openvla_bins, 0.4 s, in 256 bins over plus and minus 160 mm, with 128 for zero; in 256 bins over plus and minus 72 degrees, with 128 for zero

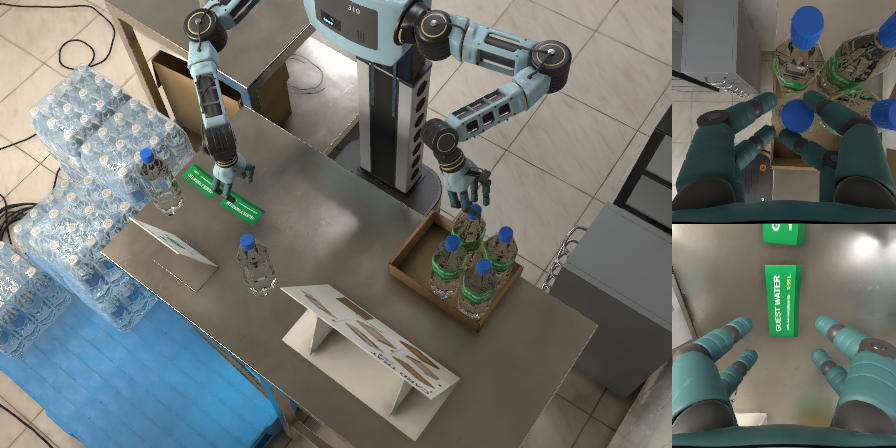R -270 -102 2017, 5 47 88, 58 -73 36, 56, tips 18 -36 131, 19 36 131, -19 36 131, -19 -36 131. L 333 -47 1783, 48 66 58, -60 73 -34, 22, tips 20 25 133, 19 -14 130, -19 -16 130, -19 3 125. Base. Camera 1840, -5 -47 -88

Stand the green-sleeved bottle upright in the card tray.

128 128 128 128 128 128 128 128 128 128 128 128 128 128 128 128 128 128 128 125 127 126 116 143 121 56 128 130 128 128 124 128 128 125 129 128 131 128 128 128 128
